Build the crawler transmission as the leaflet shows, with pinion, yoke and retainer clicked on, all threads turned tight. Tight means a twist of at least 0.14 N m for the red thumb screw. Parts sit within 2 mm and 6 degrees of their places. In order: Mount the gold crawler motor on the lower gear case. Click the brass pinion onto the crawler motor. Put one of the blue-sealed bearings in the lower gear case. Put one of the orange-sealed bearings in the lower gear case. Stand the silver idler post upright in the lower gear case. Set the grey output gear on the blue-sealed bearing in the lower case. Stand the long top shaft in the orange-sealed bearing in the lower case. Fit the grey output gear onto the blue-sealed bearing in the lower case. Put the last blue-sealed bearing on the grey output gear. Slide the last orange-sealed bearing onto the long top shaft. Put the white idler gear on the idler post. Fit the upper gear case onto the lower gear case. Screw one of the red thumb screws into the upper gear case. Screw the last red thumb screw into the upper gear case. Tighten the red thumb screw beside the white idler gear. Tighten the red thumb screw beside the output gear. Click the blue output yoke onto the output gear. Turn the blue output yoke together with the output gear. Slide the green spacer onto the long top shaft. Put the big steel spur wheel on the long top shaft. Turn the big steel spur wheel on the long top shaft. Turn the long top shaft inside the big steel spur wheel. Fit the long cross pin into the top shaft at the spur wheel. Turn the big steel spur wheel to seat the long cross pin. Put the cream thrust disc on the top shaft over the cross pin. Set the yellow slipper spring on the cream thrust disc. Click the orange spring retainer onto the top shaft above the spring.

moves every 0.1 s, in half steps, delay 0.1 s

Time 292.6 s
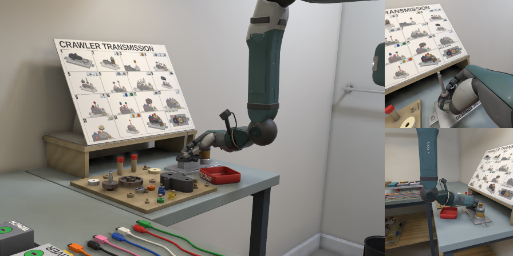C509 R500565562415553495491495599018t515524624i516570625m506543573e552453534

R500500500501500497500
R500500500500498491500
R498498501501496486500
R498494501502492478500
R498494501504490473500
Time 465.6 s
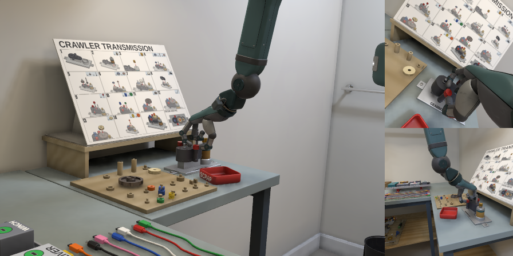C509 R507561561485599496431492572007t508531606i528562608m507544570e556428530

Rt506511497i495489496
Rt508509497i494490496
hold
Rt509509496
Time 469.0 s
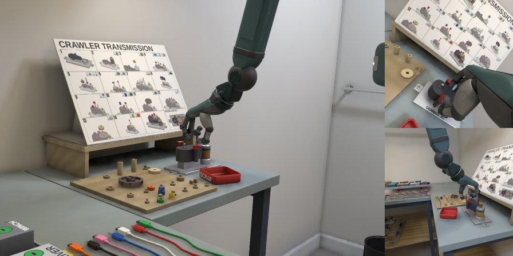C509 R503557564491600499426494567012t518528606i518566608m507543575e557424529

R460498531508482485500
R469502526507484487500
R478504519504488491500
R486502512502492495500
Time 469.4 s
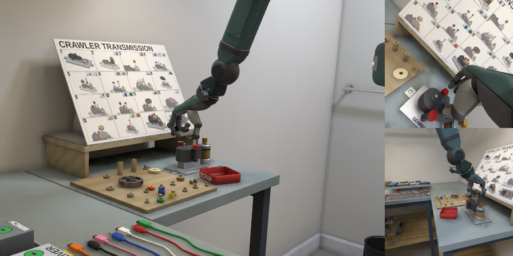C509 R497557569500600502418499558012t518528606i518566608m507543575e556427530

R490502507501496497500
hold
hold
hold
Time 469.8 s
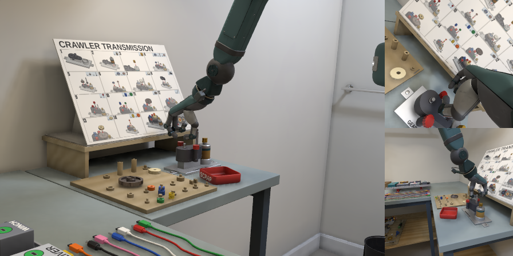C509 R496557570502600503417500556012t518528606i518566608m507543575e556428530

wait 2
R500510500
R500520500
R500522500
R500516500
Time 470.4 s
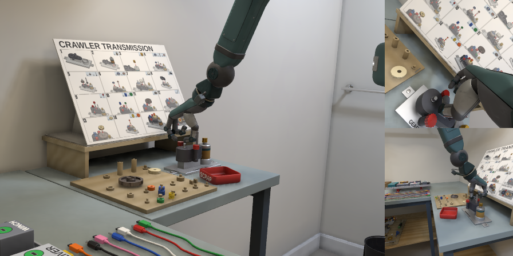C509 R496560570502600503417500556012t518528606i518566608m507543575e555431530

R500510500
hold
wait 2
Rt500505500i500494499
hold
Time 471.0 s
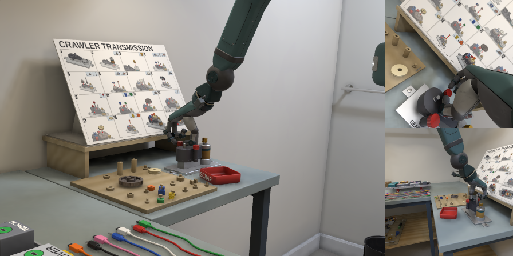C509 R496562570502600503417500556012t518528606i518566608m507543575e555432531

Ri501495500
Rt500498500i501495500
Rt500499499i500499499
Rt500503498i500496498m500500498
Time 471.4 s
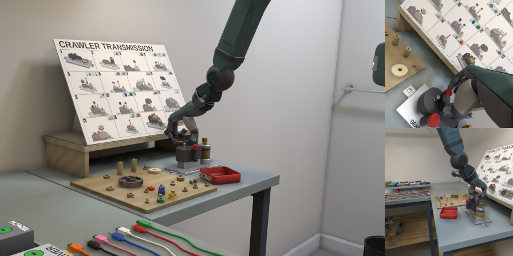C509 R496562570501600503417500556007t518530607i518560608m507543575e555432531

Rt501508496i501494496m500500497
Rm500500497
Rt501508497i502492496m500500497
Ri502491496m500500497
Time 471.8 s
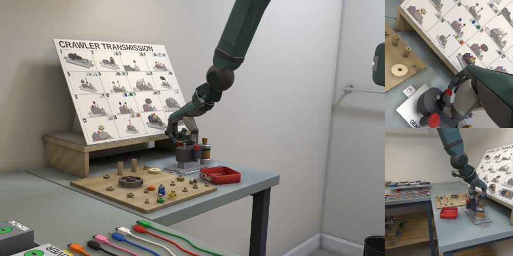C509 R496562570501600503417500556005t518532606i518560607m507543572e555432531

Rm500500497
Rm500500497
hold
Rm500500497
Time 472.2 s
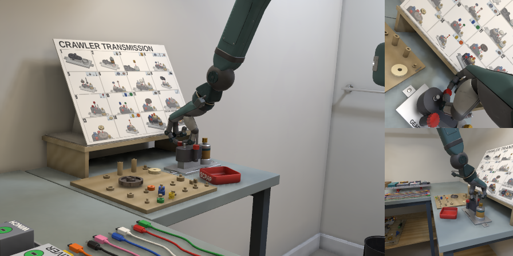C509 R496562570501600503417500556005t518532606i519560608m507543567e555432531

hold
Rm500500497
hold
hold
Rm500501499
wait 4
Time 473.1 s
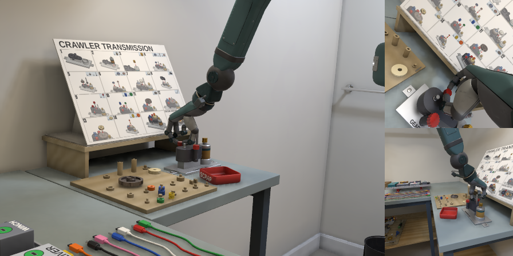C509 R496562570501600503417500556005t518532606i519560608m507544563e555432531

Rt501505498i501496498m500500501
Rt500498500i500504500m500500502
Rt499498500i501505500m500500503
Rt495498500i504503500m500500503
Rt491500500i508500500m500500503
Rt490502500i510497500
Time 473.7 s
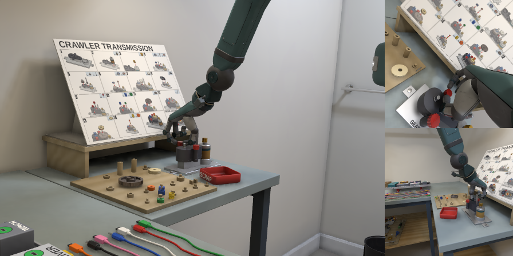C509 R496562570501600503417500556009t514530607i523564608m507544567e555432531

Rt492503500i506496500
Rt499506499i501493499m500500501
Rt505510498i496490497
Rt508512496i494489495m500500501
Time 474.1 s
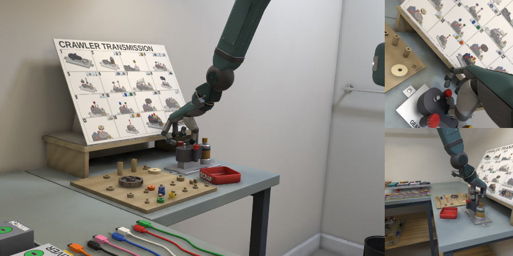C509 R496562570502600503417500556001t508534606i528556607m507544569e555432531

Rt508508497i495492496m500500501
Rt508508497
Rt508508496
Rt509508495i494493495m500500501
